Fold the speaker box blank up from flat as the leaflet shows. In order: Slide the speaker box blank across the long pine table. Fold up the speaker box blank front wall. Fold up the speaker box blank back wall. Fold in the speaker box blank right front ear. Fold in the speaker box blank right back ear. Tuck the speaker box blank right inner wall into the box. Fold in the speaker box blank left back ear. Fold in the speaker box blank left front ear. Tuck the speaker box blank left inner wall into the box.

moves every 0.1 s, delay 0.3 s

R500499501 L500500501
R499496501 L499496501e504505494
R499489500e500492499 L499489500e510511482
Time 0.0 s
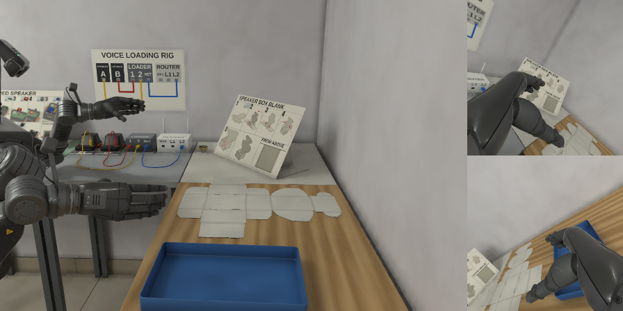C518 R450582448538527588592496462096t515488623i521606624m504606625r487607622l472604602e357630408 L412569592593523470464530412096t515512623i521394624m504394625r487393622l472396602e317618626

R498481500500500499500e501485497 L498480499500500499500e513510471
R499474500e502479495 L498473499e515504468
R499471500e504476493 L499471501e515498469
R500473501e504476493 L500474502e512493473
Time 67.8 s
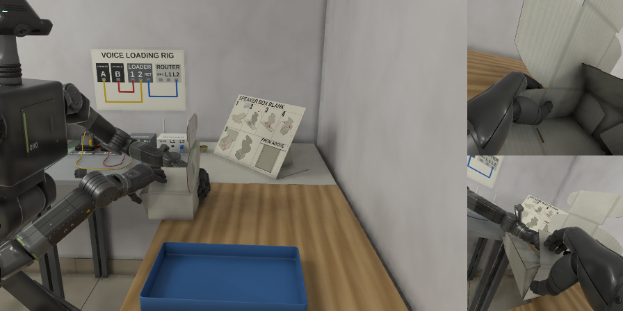C518 R437613522518576563552439559073t515504624i521593625m504590625r487591621l473589609e367624427 L471627548505541409406533509000t520451620i522440625m504445625r487447622l473446609e382608636

R497503505509514504500t500503500i499497500m500498500r500498500l500499500
R499504506512513502500t500504500m500499500 Lt489486493m499513493
R499504507513511501500t501509501i500494501m500497500
R500503504509507501500t501500500m500499500l499503499
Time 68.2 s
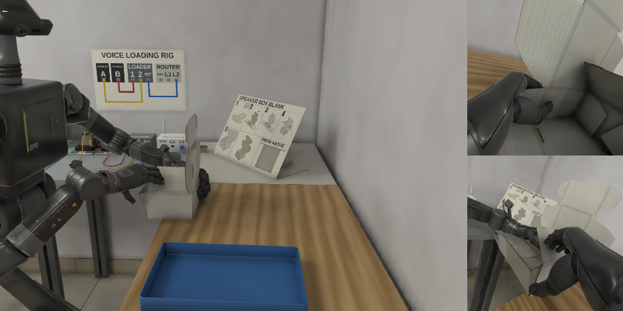C518 R434613523524576560568443545081t515500624i522598625m504594625r487594621l472594607e359630435 L471627548505541409406533510000t520452621i522440625m506445626r487447622l473446609e382608636

Rt500498500
R501500500500501500500
Ri500498500m500499501
hold
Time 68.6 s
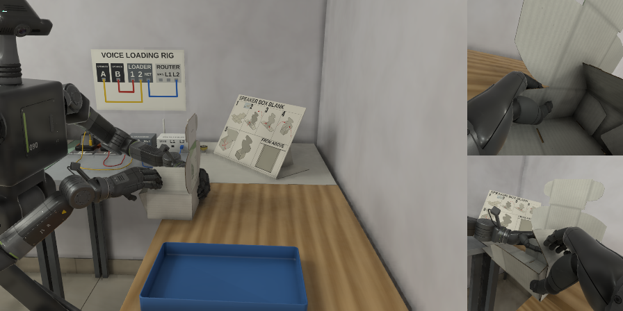C518 R434614525532566568575439525072t515506625i521593626m504592625r487593621l473590609e346635446 L470627548505541409406533510000t520451621i522440625m505445625r487447622l473446609e382608636

Ri499498500
hold
R501501501500499499500t500501500r500497500l500499500
R501501502502500497500t500507500i500497500m500498499 Lt490486492m500514492
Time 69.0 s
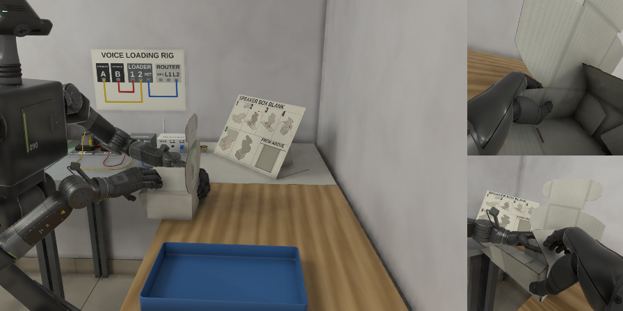C518 R434614525533566567575439524074t515502624i521592626m504592626r487593621l473593608e345636447 L470627548505541409406533510000t520451621i522440625m505445625r487447622l473446609e382608636

R501501503502499495500t500515500i500493500m500496499r500495500l500497501
R502501504502498493500t501525498i500487500m500493499
R504502503500496492500t501523497i500486499m500491499r500495500l499498500 Lm502515492
R506502501498494491500t501516497i500487499m500490500
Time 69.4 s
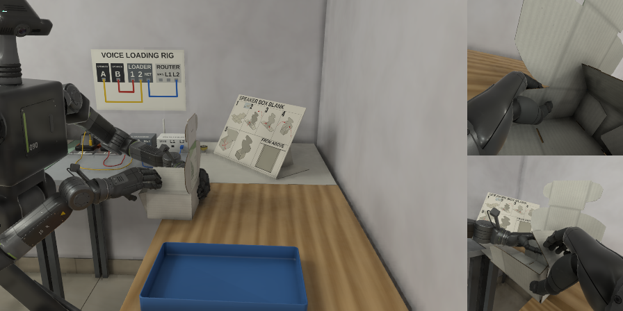C518 R434614526535564568573436523069t515506625i520590626m504591625r487590621l473589609e345636446 L470627548505541409406533510000t520451621i522440625m503445625r487447622l473446609e382608636

R507501500496492489500t500501500i500494499r500495500l499498499
R507501499495491489500t499489502i501500500m500498501r500493500l499496499
R507503500494491491500t499488502l500495499
R507503500493491494500t499490501i500503501r500497500l500499499
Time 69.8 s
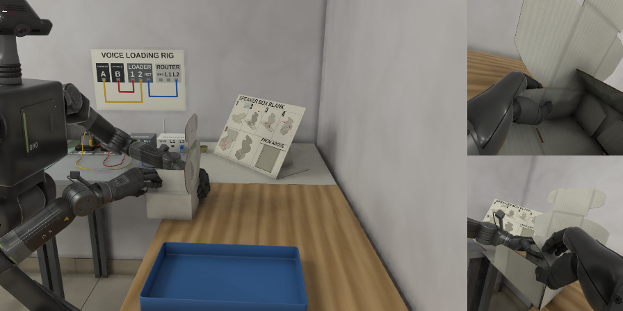C518 R435615527538561570564428528032t516531622i520576625m504580625r487585621l473583611e347634441 L470627548505541409406533510000t520451621i522440625m503445625r487447622l473446609e382609636

R506505502490492498500t499493500i500502500r500501500
R505506503487492502500t499495500i500502500l500502500
R503507505485492505500t499494500i500503500m500502500r500503500l500503500
R503506505485491505500t498495500
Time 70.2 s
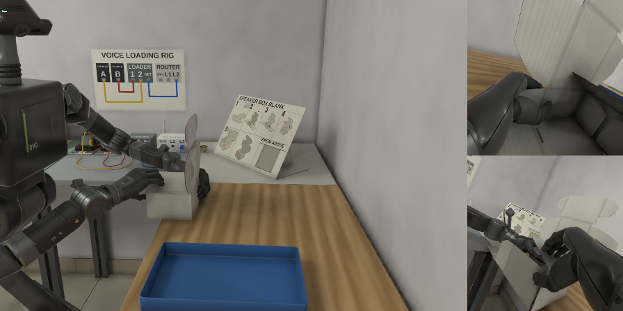C518 R437616527536563569550425542045t516518624i521578625m504579625r488579621l473580609e359627428 L470627548505541409406533510000t520451621i522440625m503445625r487447622l473446609e382609636

R502506505484491505500m500502500
R502507504484493504500t499499500
R501507503487497503500
R501504501493499502500
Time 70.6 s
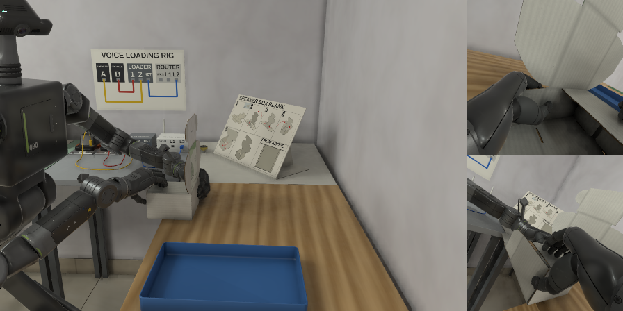C518 R438619529525577558548438562054t515512624i521581625m504581625r487581621l473583609e371621425 L470627548505541409406533510000t520452621i522440625m503445625r487447622l473446609e382609636

Rt500501500
Rm500499500
hold
R501500499499500500500t499499501i500503500m500502500r500502500l500503500
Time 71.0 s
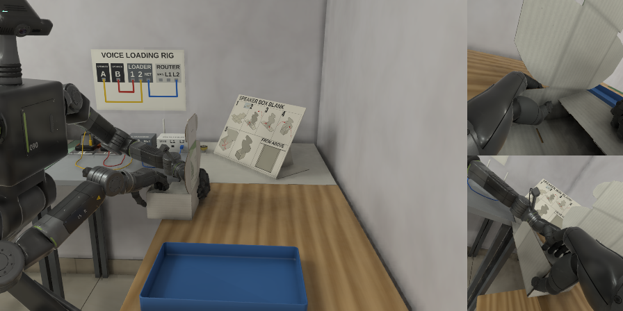C518 R438621530520586547547450572055t515511624i521581625m504582625r487582621l473583609e379618426 L470627548505541409406533510000t520452621i522440625m503445625r487447622l473446609e382609636

R500500498498499501500t499498501r500503500
R500500497496498502500t499497500m500503500r500504500
R500500496495498503500t500497500i500503500m500504500r500504500l500501500
R500500496495497504500t500496499i500504500m500504500r500503500l500503500
R501500495496493504500t501496500i500504500m500505500r500503500l500501500
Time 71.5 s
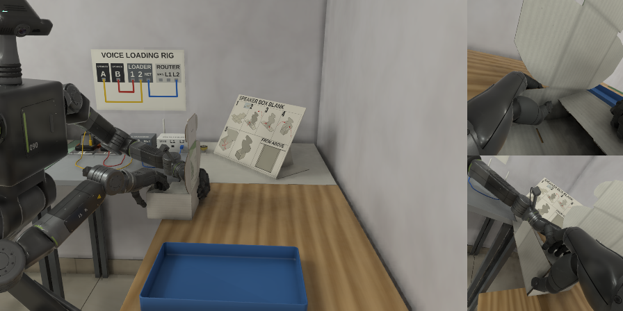C518 R437621529519587546547451574059t515510625i521583625m504584625r487584621l473586609e380617426 L470627548505541409406533510000t520452621i522440625m503445625r487447622l473446609e382609636

R502500493498489504500i500503500m500504500r500502500l500501500 Lt490487493i498518492
R504500492500486503500m500502500r500502500l500502499
R505501493501484503500t500502500i500498500m500497500r500499500l500501500
R507501495502483501500t500503500i500498500m500499500r500499500
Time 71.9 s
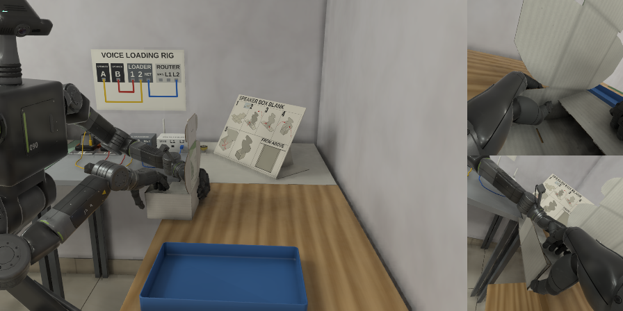C518 R437621527511591541543458580068t515506624i521588625m504590625r487589621l473588609e384614425 L470627548505541409406533510000t520452621i522440625m503445625r487447622l473446609e382609636

R508501497503483500500t500508500i500496500m500498500r500498500l500496500
R507501499503487499500t500506500
R507501500502491499500t500506500i500496500m500497500r500498500l499496500
R506502501501493499500t500505500i500495500m500496500l499497500
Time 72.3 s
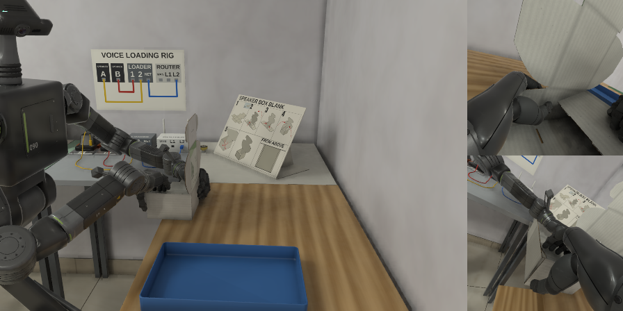C518 R439622525500590544526458587066t515507625i521587625m504590625r487589621l473590609e389608423 L471627548505541409406533510000t519452621i520440625m503446625r487447622l473446609e382608636

R506503502500495499500t500505500i500495500m500496500l500496500
R507503502496497499500t500504500i500495500m500496500r500498500l500496500
R508503502490498498500t500504499i499494500m500496500l500496500
R509502502485499497500t500504499m500496500l500497500
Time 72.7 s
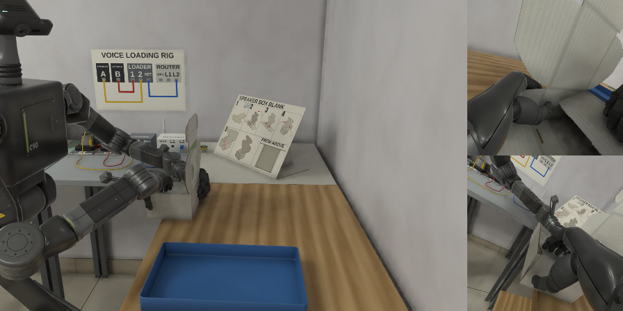C518 R441622526495589546513455588055t515515625i521583625m504587625r487587621l472584609e392608426 L471627548505541409406533510000t519452621i520440625m503446625r487447622l473446609e382608636

R510503501483500496500t500504500i499494500m500496500r500499500l500497500
R510503500484501496500t500503500i500495500m500496500r500499500l500497500
R510503499486501497500t500503500i500495500m500496500l500496500
R508503498490500498500t500504499i500495499m500496499r500499500l500496500
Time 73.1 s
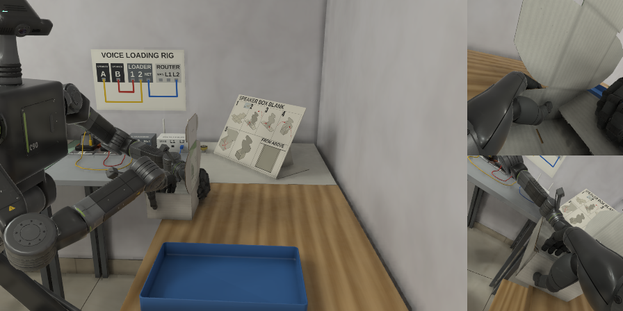C518 R444624526497595532510468594045t516520624i521579625m504582625r487586621l473579609e398604428 L471627548505541409406533510000t519452621i520440625m503446625r487447622l473446609e382608636

R507503498493500499500t500504499i500495499l500496500
R506504497494500500500m500497500
R506504497495500501500i500496500r500499500
R504503497496500501500t500502500l500499500
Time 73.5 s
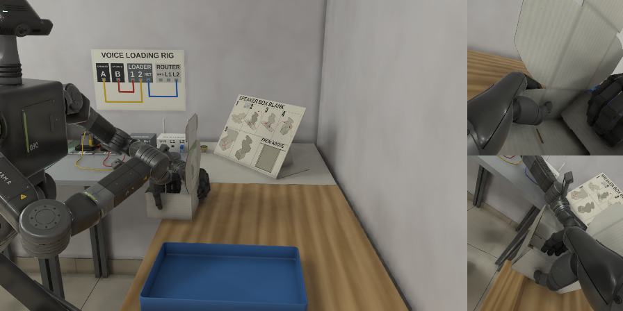C518 R447625525501599516509484598037t516524624i521574625m504577625r488585621l473574609e405598432 L471627548505541409406533510000t519452621i520440625m503446625r487447622l473446609e382609636

R502502497497500500500i500497500m500499500l500498500
R501501497497500500500t500503500i500496500m500498500r500499500l500498500
R500501497496500500500t500504500i499496500m500497500l500498500
R501500495494500501500t500505499i499495499r500499500l500498500
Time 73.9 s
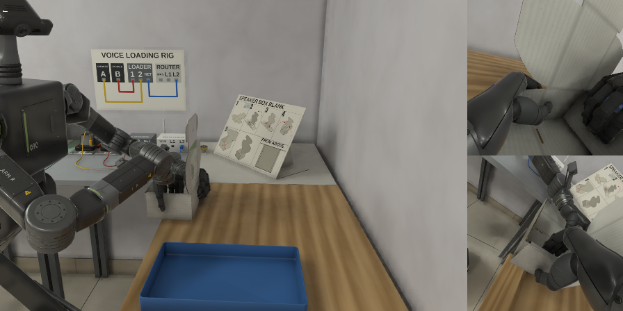C518 R449627524500600509509491599032t516526623i521572625m504575625r488584621l473572609e407596433 L471627548505541409406533510000t519452621i520440625m503446625r487447622l473446609e382609636

R502499494493500501500t500506499i500494499m500497500r500498500l500497500
R502497496t500506499i500493499m500497500
R501498498498500500500t500506499m500497500l500498500
R500498498t500506498i499491498m500496499r500498500l500498500 Lt500481490i500516494m502509496
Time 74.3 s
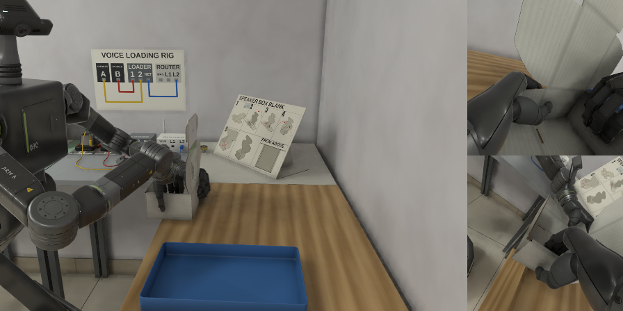C518 R449627523499600502509498600025t516531623i521569625m504572625r488583621l473570609e408595434 L471627548505541409406533510000t519452621i520440625m503446625r487447622l473446609e382609636

R500497499t500508498i500492498m500496499l500497500
Rt501509498i500492498m500496499r500498500
R500497499t501509497i500491498r500498500l500498500
R499497499t501511496i499490497m500496499r500498500l500498500 Lt496483491i498518493m500511495
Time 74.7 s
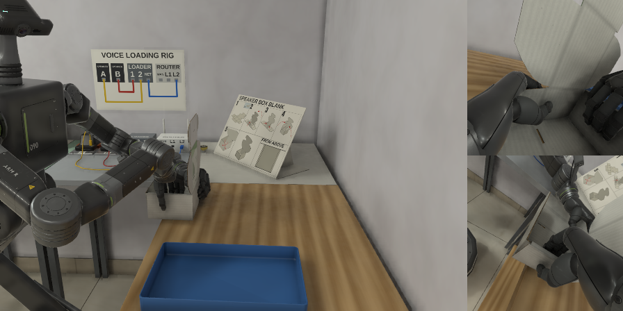C518 R450626522499600499509501600016t516535622i521566625m504568625r488581621l473567609e409593435 L471627548505541409406533510000t521451620i521440625m504445625r487447622l473446609e382608636

Rt501512496i499489497r500498500
R499502499t501513495m500496499r500497500
R500506499t501514495i500489497m500496499
R500509498t502515494i500489497r500497500l500499500
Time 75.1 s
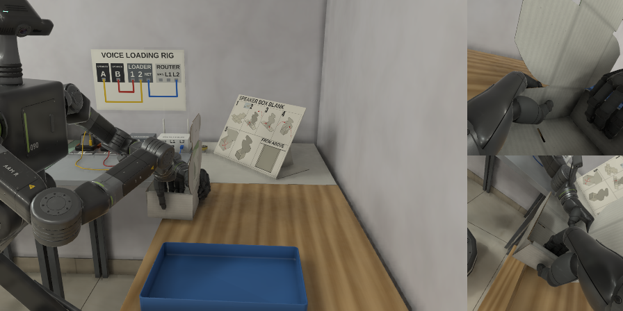C518 R450626522499600499509501600014t516537622i521565625m504566624r488578621l473564609e409593434 L471628548505541409406533510000t522450620i522439625m504445626r487447622l473446609e382608637

R501510498t501516494m500497499r500497500
R501513498i499490497r500497500l500499500
R500515498t501515494i499490497m500497499r500497500l500499500
R500514498t501516494i499489497r500497500
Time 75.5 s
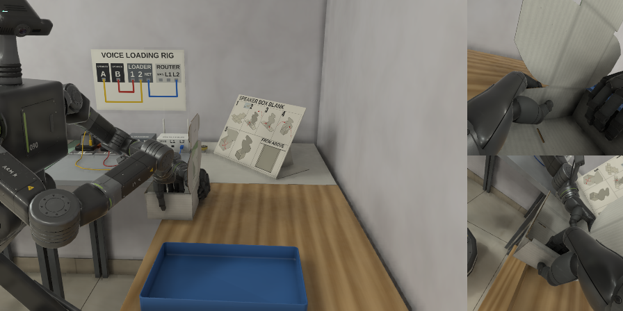C518 R449627521499600500509500600007t516540621i521561624m504563624r488575621l473563609e409594434 L471627548505542409406533510000t522450620i522439625m504445626r487447622l473446609e382608636

Rt502516493i500489496m500496499r500497500l500499500
Rt502517493i500487496r500497500 Lt495484491m501512494
Rt502518492i500486495m500495499r500497499l500498500
Rr500497499
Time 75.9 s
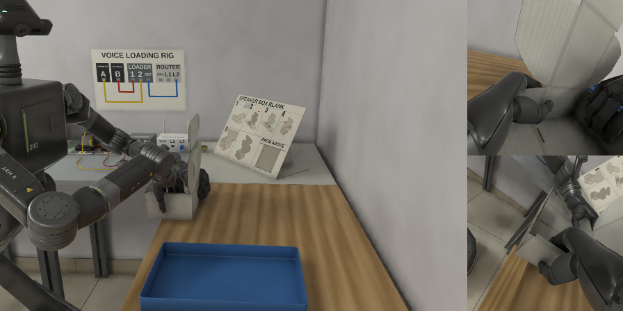C518 R449630521500600500509500600004t516542621i520560624m504562623r488571621l473563609e408595434 L471627548505541409406533510000t522450620i522439625m504445626r487447622l473446609e382608636

R500508499i499487495r500497500 Lt497492496i499509497m500506497
Rl500498499 L498506498t499500500i499500500m499500500
R500509499 L498505498t500501500i500499500m499499500r500499500l500499500
Rr500498500 L499503498t499502500i500499500m500499500r500498500l500498500
R500510499 L499501499m500501499r500499500
Rr500497500l500499500 L500499501500500502500t500502500m500500499r500498500l500498500
